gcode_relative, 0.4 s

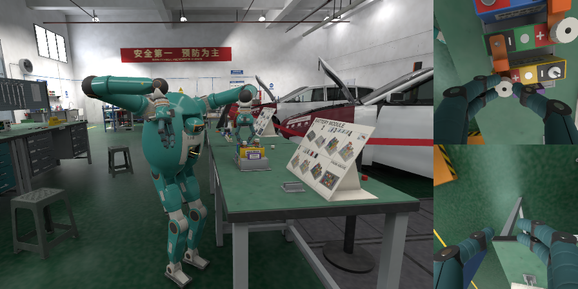R 395 -449 205, 28 -16 -95, -46 84 -28, 31, tips 0 -25 146, 12 24 147, -12 24 147. L 474 30 147, -2 -1 -100, 89 46 -2, 16, tips 0 17 145, 12 -15 146, -12 -17 147. Base. Camera 1101 -1073 378, -58 79 -19, 81 59 -3

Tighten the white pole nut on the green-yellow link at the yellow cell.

T1 G91 G1 X0.0 Y0.0 Z0.0 A0.0 B0.0 C0.0 S31.3
T2 G91 G1 X1.7 Y-1.4 Z-0.1 A-0.5 B-0.5 C-50.3 S0.8
T2 M100 (thumb) 0.0 -6.5 -3.8
T2 M100 (index) 0.0 4.2 -2.1
T2 M100 (middle) 0.0 5.1 -3.5
